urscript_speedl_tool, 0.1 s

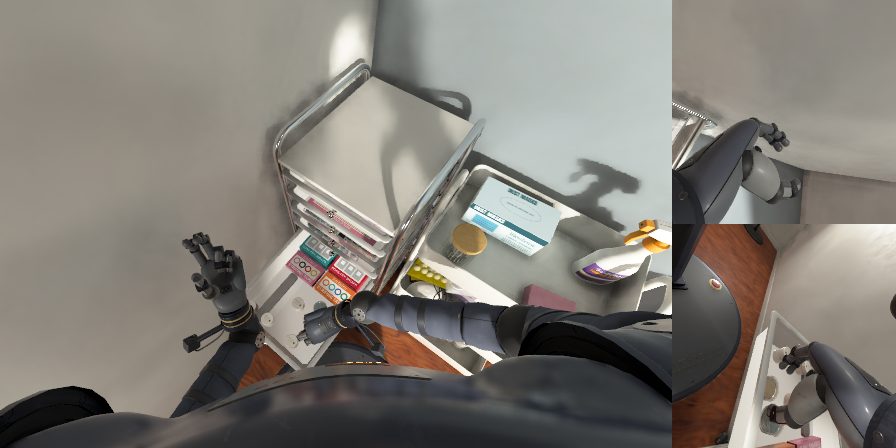R -49 864 148, -18 94 29, -85 0 -53, 55, tips 15 12 124, 24 82 125, 6 82 125, -10 40 66, -22 39 60. L -233 460 185, 0 -100 0, 33 0 -95, 50, tips 15 -14 124, 24 -79 125, 7 -79 125, -10 -40 66, -21 -39 60. Camera 1422, 0 88 48, 100 0 0

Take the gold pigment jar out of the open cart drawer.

speedl(in_tool([0.021, -0.008, 0.067, 0.00, 0.00, 0.00]), a=5) # right
rq_move(109) # right
set_thumb([0.000, 0.000, 0.000]) # right
set_index([0.000, 0.000, 0.000]) # right
set_middle([0.000, 0.000, 0.000]) # right
set_ring([0.000, 0.000, 0.000]) # right
set_little([0.000, 0.000, 0.000]) # right
speedl(in_tool([0.000, 0.000, 0.000, 0.00, 0.00, 0.00]), a=5) # left
rq_move(122) # left
set_thumb([0.000, 0.000, 0.000]) # left
set_index([0.000, 0.000, 0.000]) # left
set_middle([0.000, 0.000, 0.000]) # left
set_ring([0.000, 0.000, 0.000]) # left
set_little([0.000, 0.000, 0.000]) # left
